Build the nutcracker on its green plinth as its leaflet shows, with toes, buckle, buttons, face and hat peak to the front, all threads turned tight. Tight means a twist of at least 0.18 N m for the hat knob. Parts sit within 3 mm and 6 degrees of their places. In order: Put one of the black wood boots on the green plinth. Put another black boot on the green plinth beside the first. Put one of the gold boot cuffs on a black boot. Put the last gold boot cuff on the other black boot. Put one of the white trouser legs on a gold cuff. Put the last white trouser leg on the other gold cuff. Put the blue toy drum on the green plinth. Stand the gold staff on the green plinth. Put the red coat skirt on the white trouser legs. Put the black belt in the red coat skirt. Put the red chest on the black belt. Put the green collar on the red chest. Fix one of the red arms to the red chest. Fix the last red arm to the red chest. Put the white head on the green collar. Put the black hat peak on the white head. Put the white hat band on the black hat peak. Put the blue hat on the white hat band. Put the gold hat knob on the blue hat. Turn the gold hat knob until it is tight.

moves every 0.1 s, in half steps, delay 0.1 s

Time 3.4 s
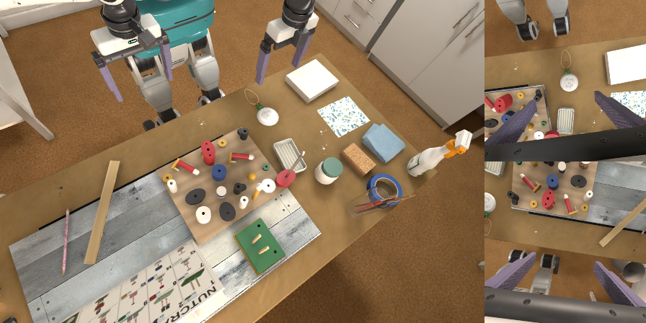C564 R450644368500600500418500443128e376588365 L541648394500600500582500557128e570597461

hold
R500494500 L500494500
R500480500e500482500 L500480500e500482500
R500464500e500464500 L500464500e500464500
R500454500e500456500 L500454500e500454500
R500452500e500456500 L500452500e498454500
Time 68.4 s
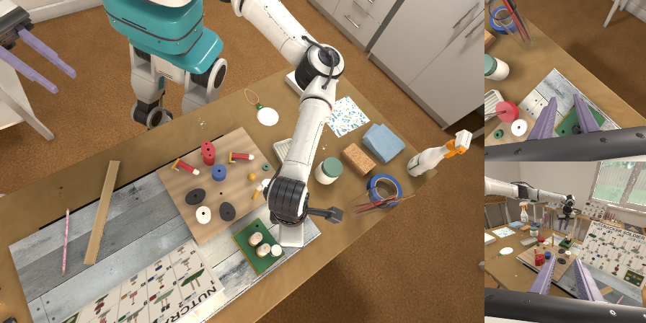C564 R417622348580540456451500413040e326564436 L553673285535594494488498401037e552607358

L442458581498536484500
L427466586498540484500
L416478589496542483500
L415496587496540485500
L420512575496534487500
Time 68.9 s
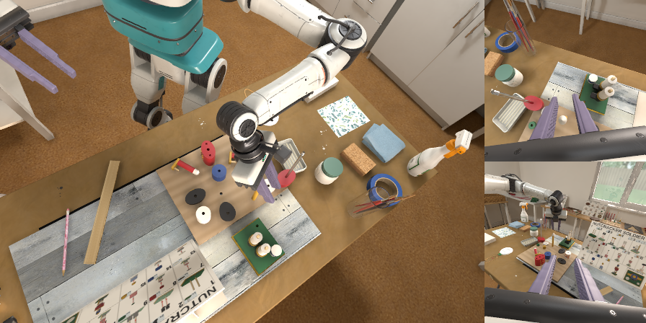C564 R417622348580540456451500413040e326564436 L535664307544586475453499412032e563600370

L440534554497526492500
L463548531497518493500
L489550508499512496500
L503540496500508498500
L505522495500504500500
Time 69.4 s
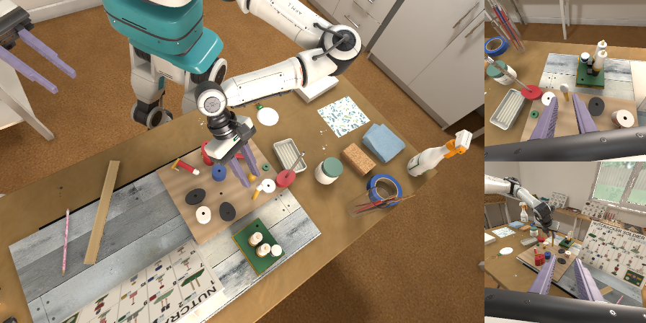C564 R417622348580540456451500413040e326564436 L525673317545582464437500423032e562603369

hold
hold
hold
L507514493
L516530486500502500500
L521542481
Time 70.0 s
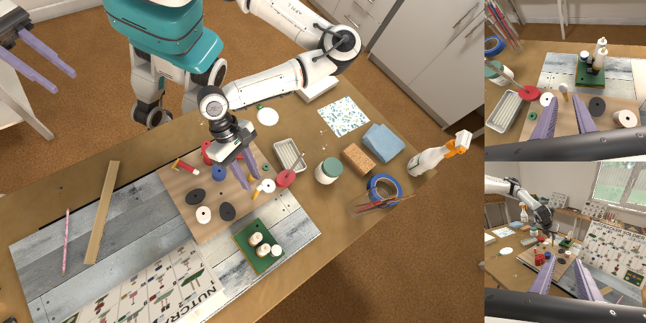C564 R417622348580540456451500413040e326564436 L525676316544582463436500423032e563603369

L523542479500500502500
L518536484
L514524490
L507512495
hold
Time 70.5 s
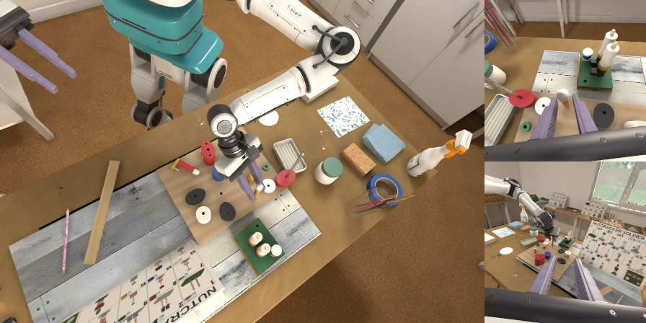C564 R417622348580540456451500413040e326564436 L531686311544582463436500423032e563604370

hold
L498500500500502500468
hold
L500500500500500500500
hold
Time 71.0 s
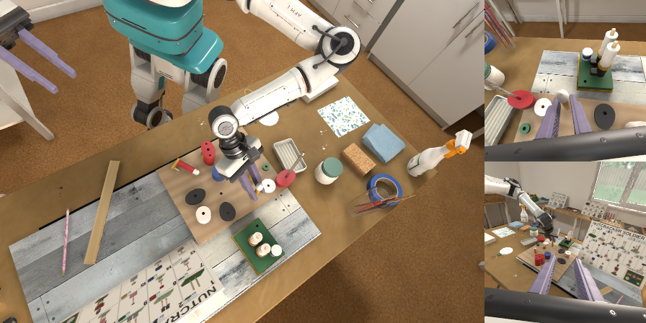C564 R417622348580540456451500413040e326564436 L531686311543582463435500424013e563604370

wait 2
L500496500
L500482500
L500464498
L499450490
L501448478500498500500
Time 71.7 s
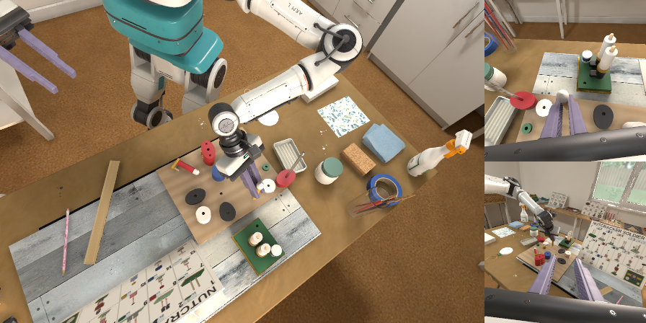C564 R417622348580540456451500413040e326564436 L531682311543582463435500424012e564603371

L505462448
L509482424500496500500
L507504422
L506514430498498498500e474518470
L503520452
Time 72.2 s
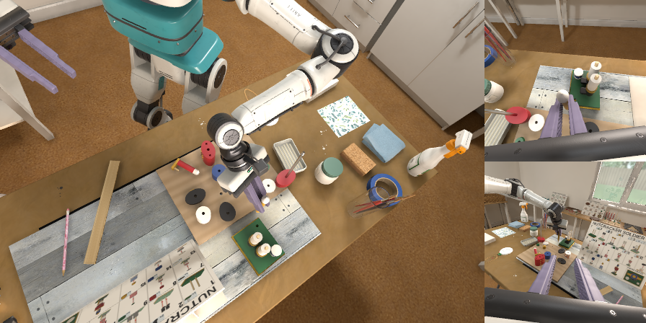C564 R417622348580540456451500413040e326564436 L532675297544583465437500422012e560605367

L500520472
L502514488
L501506496
hold
hold
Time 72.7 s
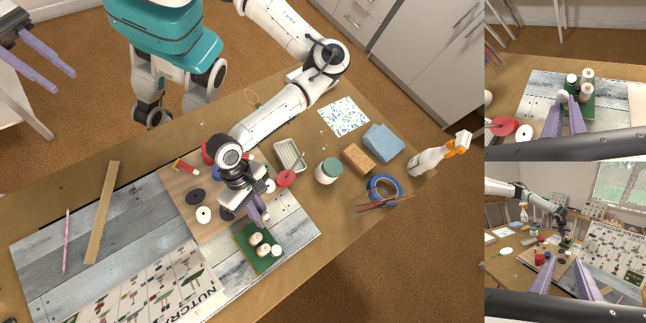C564 R417622348580540456451500413040e326564436 L533679289545582464437500422012e557607363

L500504502
L500508502
L500510500
L500510500
L500510500
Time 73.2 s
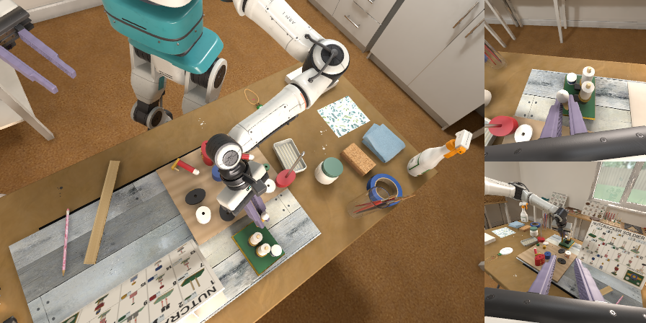C564 R417622348580540456451500413040e326564436 L533680289545582464437500422012e557608363

L500512500
L500516500
L500518500
L500512500
hold
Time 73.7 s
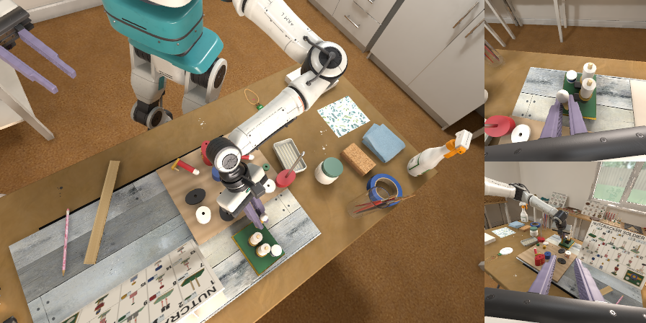C564 R417622348580540456451500413040e326564436 L533684289545582464437500422012e556609363

hold
L500504500500500500516
hold
hold
hold
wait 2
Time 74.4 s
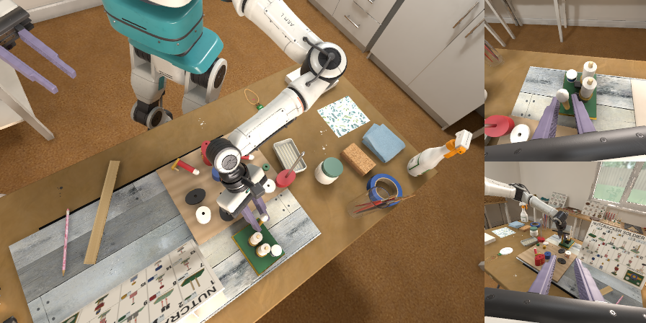C564 R417622348580540456451500413040e326564436 L533685289545582464437500422028e556609362

L496498501
L484492512
L474484527500498502500
L479476549502486502500
L494470568502474502500
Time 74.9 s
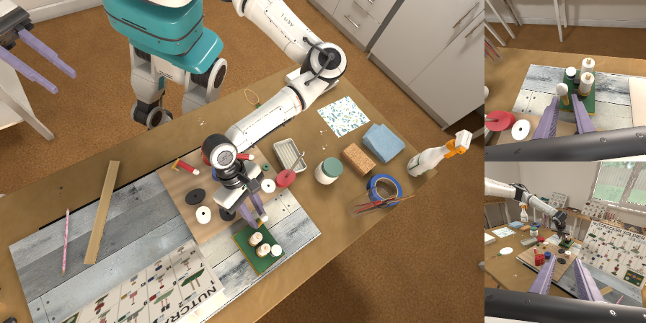C564 R417622348580540456451500413040e326564436 L530683292545582464438500422028e556609363

L520466584503458505500
L545466595505444505497
L559474597505440505500
L563482592503440507500
L564496576501448506500
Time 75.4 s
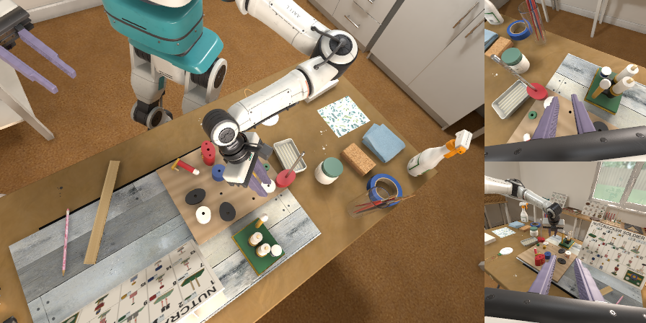C564 R417622348580540456451500413040e326564436 L536675315551585485473500404028e562604368

L560510559501458504500
L547520537502472502500
L530524518502484500500
L515514506
L504504503
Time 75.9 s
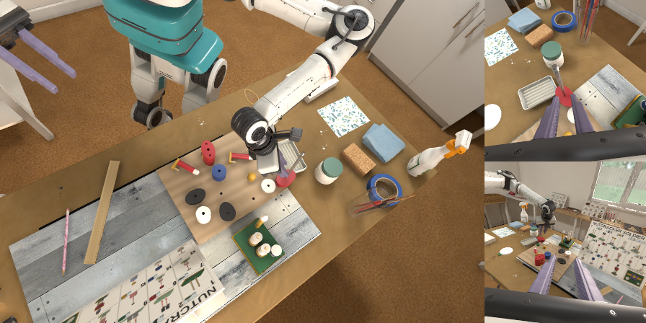C564 R417622348580540456451500413040e326564436 L550677328550586503506499400025e567596376

hold
hold
L508516501
L518532501500498500500
L524542501500498502500
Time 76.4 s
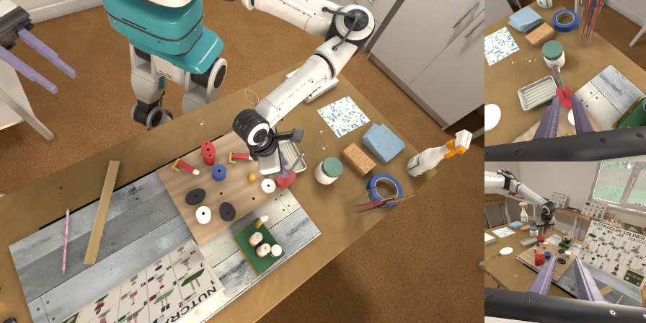C564 R417622348580540456451500413040e326564436 L551679329550586503507500400025e568596376

L526546502
L522538501
L514526502500500500475
L508512501
L502504500
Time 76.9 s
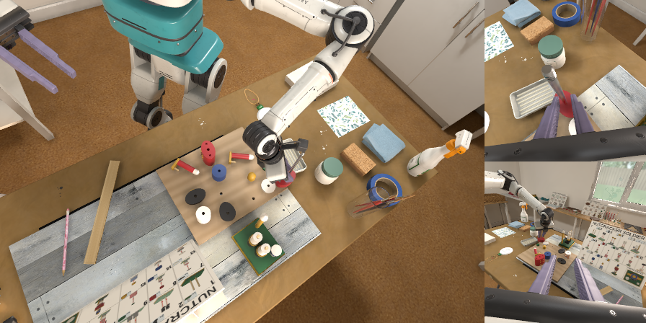C564 R417622348580540456451500413040e326564436 L557689329550587504508500400025e568597376

hold
hold
hold
L500498500
L500478500500502500500
L498454498500508500500
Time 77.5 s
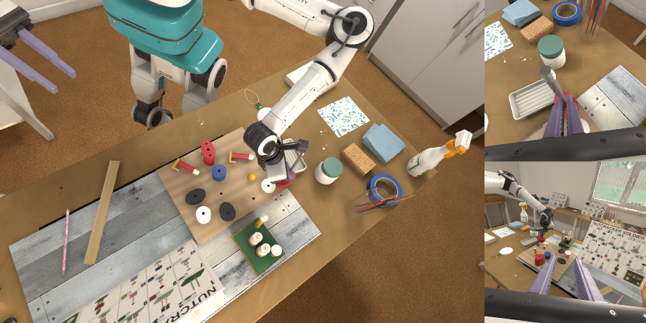C564 R417622348580540456451500413040e326564436 L557690329550587504508500400006e568597377

L496424487500524500500
L490402474500540500500
L480400459502552500500
L473412446502558500500
L469428435500560500500
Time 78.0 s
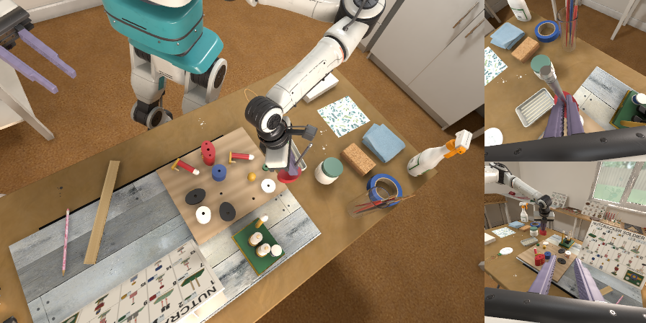C564 R417622349580540456451500413040e326564436 L554669324549587490480500402006e571589383

L466440428498560500500
L463452424498562500500
L461462420500562500500
L460470415500562500500
L458476413498562500500
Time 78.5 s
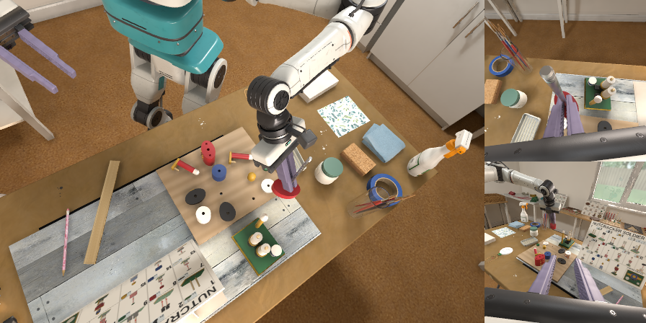C564 R417622348580540456451500413040e326564436 L545654304535587466430500429006e571588383

L455486409498562500500
L453496406498560500500
L458512413498550500500
L466524428498538500500
L478528454498526500500
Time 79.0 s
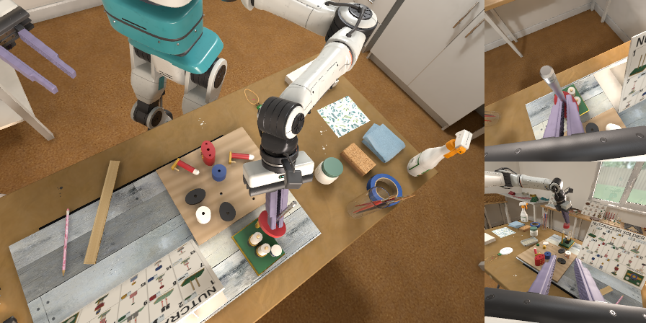C564 R417622348580540455451500413040e326564436 L533652280512587452403500476006e567595375

L489528478498516500500
L497518493
hold
L500500500500500500500
hold
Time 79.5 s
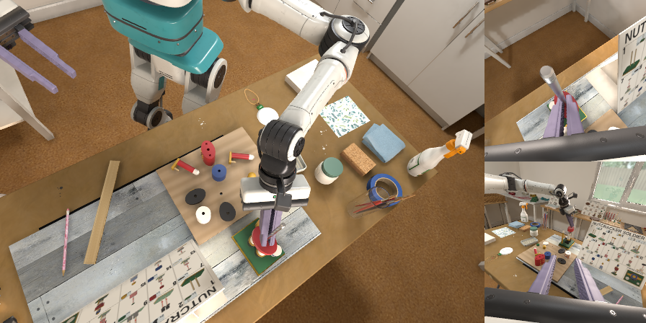C564 R417622348580540456451500413040e326564436 L530657273506587450401500489006e565599372

hold
L500502500500498502500
L500504500500496502500
L500504500
L500504500
L500506500
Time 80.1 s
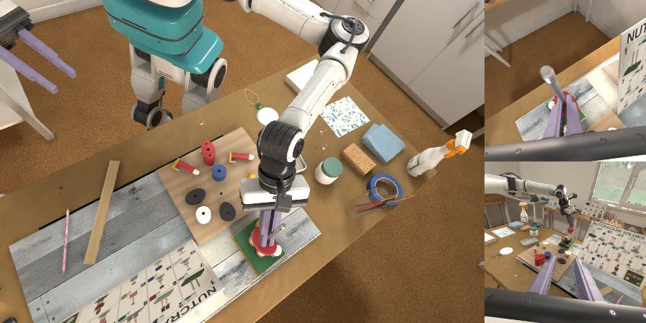C564 R417622348580540456451500413040e326564436 L530658273506587450401499487006e565599371

L500508500
L500510500
L500510500
L500512500
L500514500
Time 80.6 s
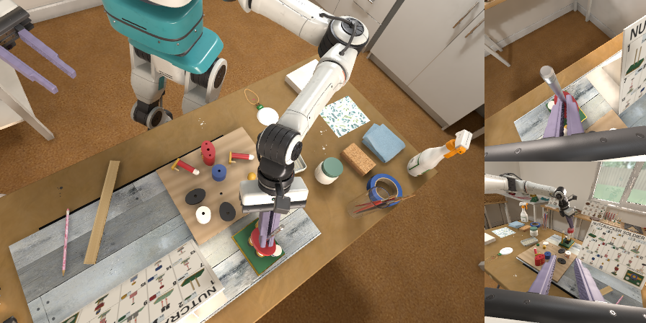C564 R417622348580540456451500413040e326564436 L530660273506587450401499488006e565599371

L500510500
L500504500500500502500
hold
hold
L500500500
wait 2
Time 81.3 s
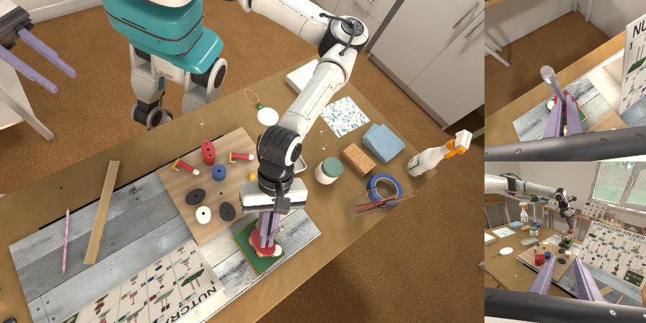C564 R417622348580540456451500413040e326564436 L530662273505587450401499487006e565599372

hold
L500502500500500500516
hold
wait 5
L500500498
L500498500
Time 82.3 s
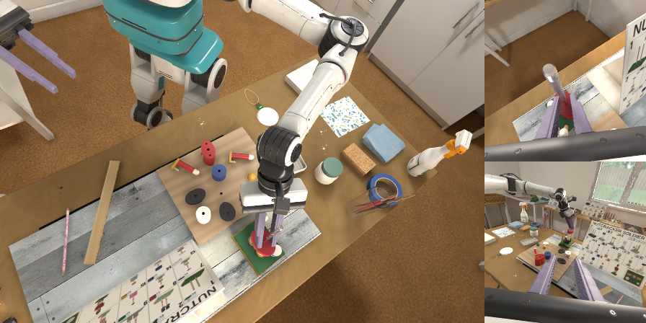C564 R417622348580540456451500413040e326564436 L530662273505587450401499487022e565599372

L497494518
L494490540
L478490566504494501500
L457494587506486501500
L433510589508480501500
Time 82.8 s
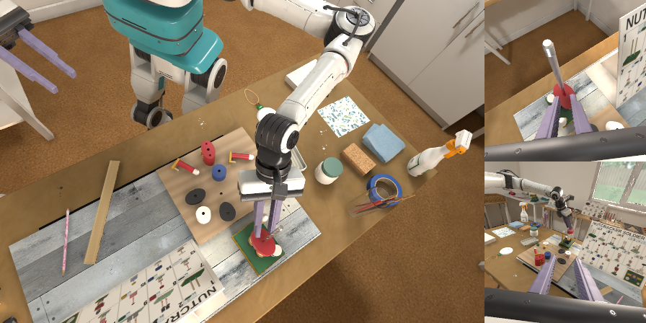C564 R417622348580540456451500413040e326564436 L528660281506587451401499486022e567595376

L415528583510478501540
L403542569512474502540
L399552558512472502540
L400562550512472504540
L405568545512474504527
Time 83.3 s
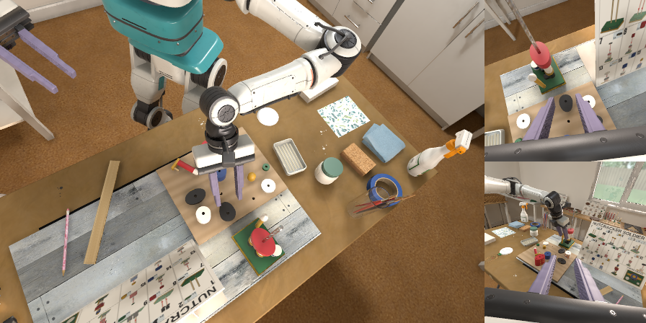C564 R417622348580540456451500413040e326564436 L505668302514591461407499464057e560606367

L420568535508480503500e433562458
L440566524506484503500
L462556515504490503500
L479544507502494502500
L493524503
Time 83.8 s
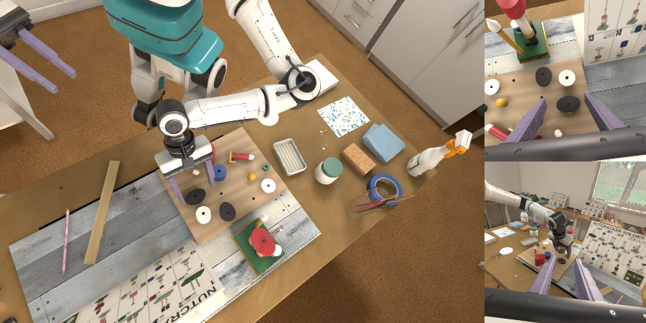C564 R417622348580540456451500413040e326564436 L486686310518594470415500448084e544622357

L498508502
hold
hold
L500520500502500500500
L502540500502502502500
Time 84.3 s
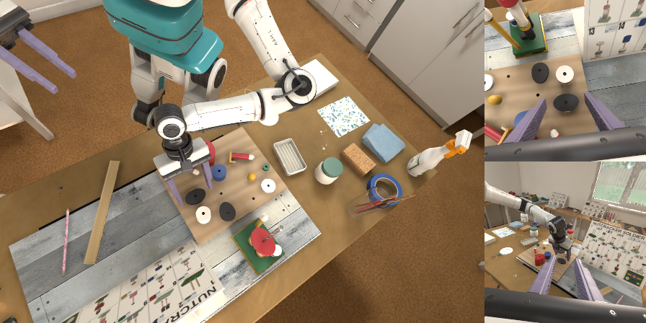C564 R417622348580540456451500413040e326564436 L485689310518594470415500447084e543624357

L500544500
L502534498500500500460
L500520500500500500460
L498508500500500500460
L500500500
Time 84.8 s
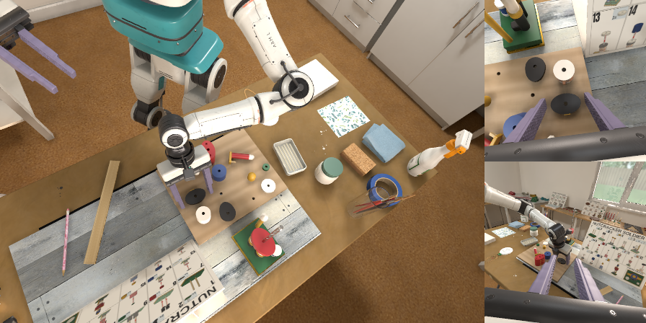C564 R417622348580540456451500413040e326564436 L485698310517594471415499448084e543626358

hold
L500500500500500500460
L500496500500500500490
L500478500500502500490
L500452500500506500490
L503420496500518500500
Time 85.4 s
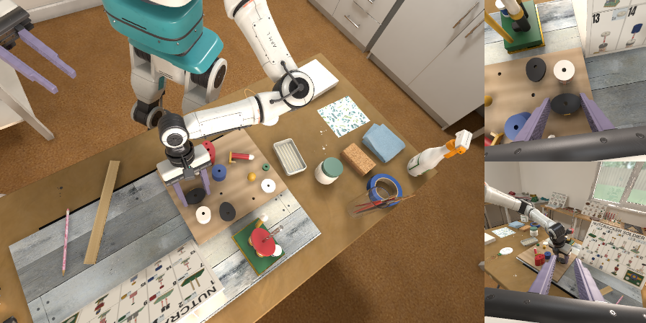C564 R417622348580540456451500413040e326564436 L485696310517594471415500448064e543626358

L507396493500530500500
L514384490502538500500
L521380483502544500500
L526380475500550500500
L532384472500554500500
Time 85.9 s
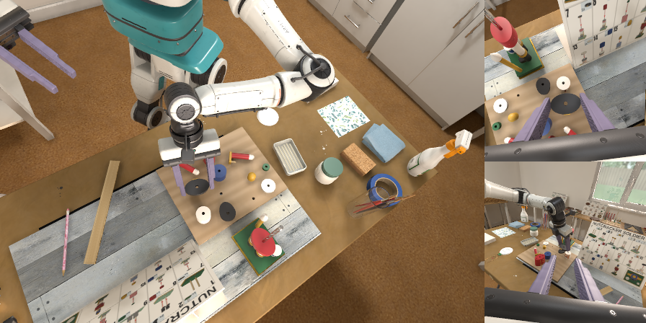C564 R417622348580540456451500413040e326564436 L488668308508594467403499475064e552613359

L539390467500558500500
L546394460500560500500
L553398453500560500500
L558404450500558498500
L563412444498556498500
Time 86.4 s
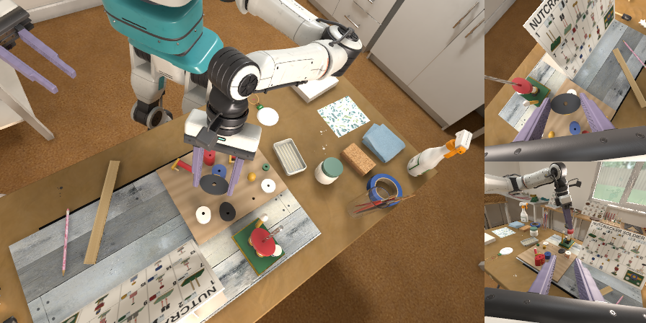C564 R417622348580540456451500413040e326564436 L500638298490594468404499528064e561600366

L569420441498554498500
L576430436498550498500
L576442434498544498500
L571466440498536498500
L562488448497526495500
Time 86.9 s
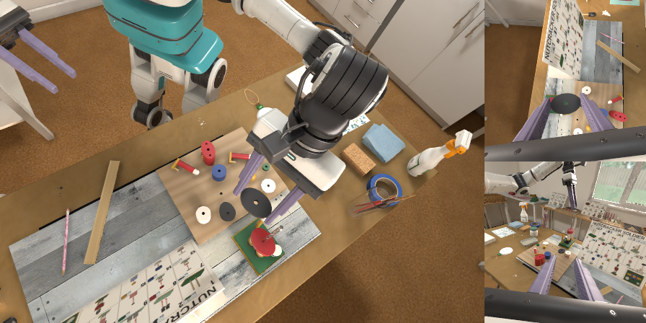C564 R417622348580540455451500413040e326564436 L519617282475594477429498570064e553597357

L544508464497516495500
L525520479499510496500
L512518490
hold
hold
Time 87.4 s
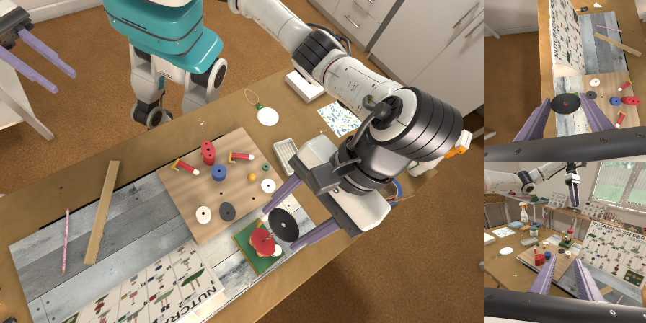C564 R417622348580540456451500413040e326564436 L529618274472594480440500580064e547594352

hold
L502504498
L502510498
L500512500
L500510500
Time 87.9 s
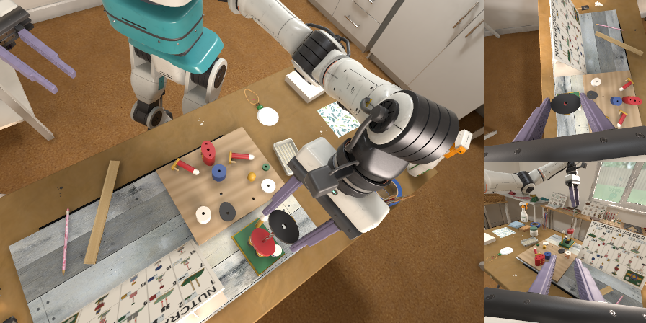C564 R417622348580540456451500413040e326564436 L529619274473594480440500580064e547594352

L500510500
L500514500
L500530498
L500542500
L500560500
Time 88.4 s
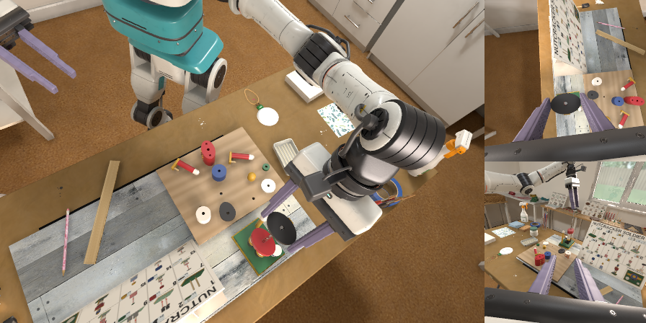C564 R417622348580540456451500413040e326564436 L529624274473594480440500580064e548596353

L500578500
L500588500500502502500
L500590500
L500588500
L500584500
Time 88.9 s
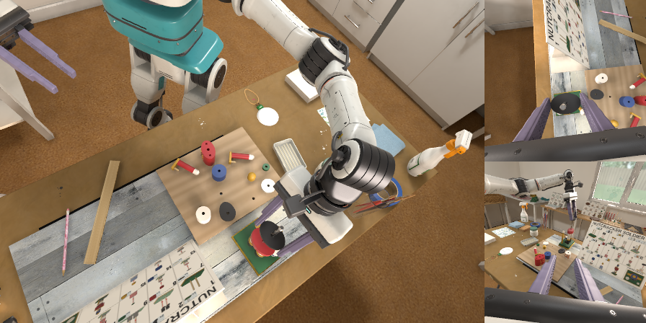C564 R417622348580540456451500413040e326564436 L529645274473594480441500581064e554603359

L502572500
L502558500
L502542500
L500528500
L500514498
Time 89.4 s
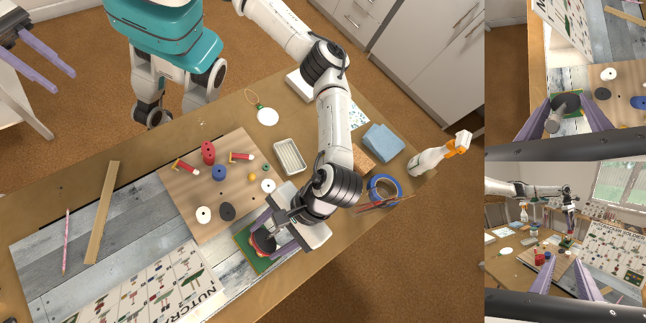C564 R417622348580540456451500413040e326564436 L529663274472594480441500581064e556607362

hold
hold
hold
L500502500500500500500
hold
hold
hold
L500500500
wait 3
L500500500500500500516
hold
hold
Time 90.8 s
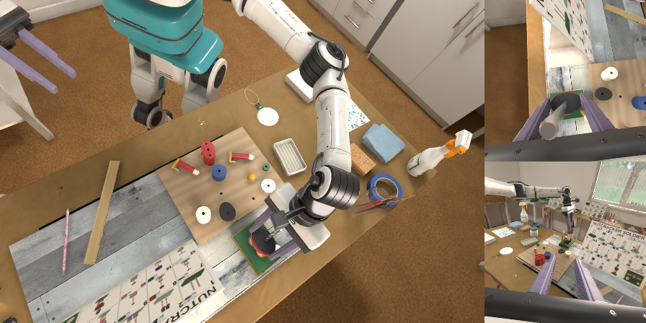C564 R417622348580540456451500413040e326564436 L529664274472594480441500581064e556608362

hold
hold
hold
L504498503
L520494515
L534488533500504498500
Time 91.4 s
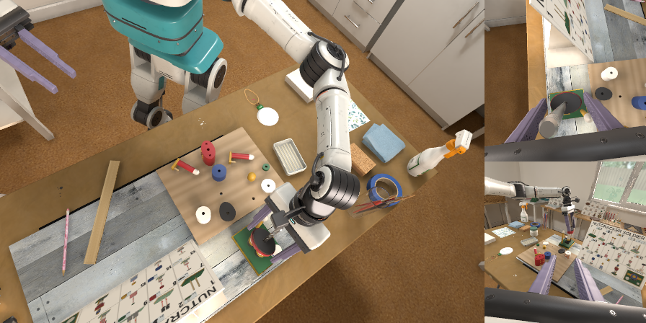C564 R417622348580540456451500413040e326564436 L529664274472594480441500581080e556607362

L530480559500520500500
L512478583500538500500
L485482601500552500500
L460488607502562500500
L447496601502566500500
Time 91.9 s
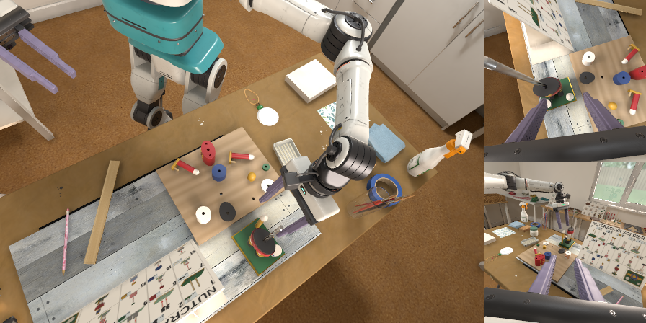C564 R417622348580540456451500413040e326564436 L533659292469594486462501593080e567596375

L442500593502568502480
L443504585502568502500
L442506581502568502500
L440510578502568500500
L440514576502568500500
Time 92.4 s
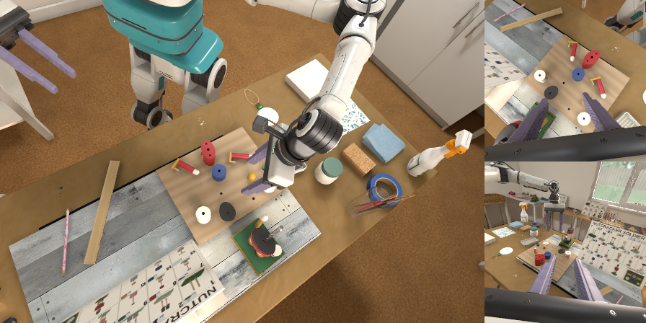C564 R417622348580540456451500413040e326564436 L518660316467594507524501597065e569588380

L439518576502568500500
L439524576502566500500
L436536578502566502500
L437548574502562502500
L445558561500554500500
